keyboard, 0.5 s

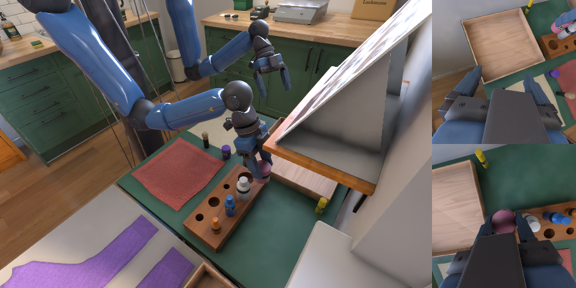R 97 489 420, 30 93 -24, -63 0 -78, 49. L 191 425 735, 24 77 -60, -93 0 -37, 94. Base. Camera 608, -5 68 74, 100 7 0

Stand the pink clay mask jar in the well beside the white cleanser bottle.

R> a33 f10 w31 e15 x8
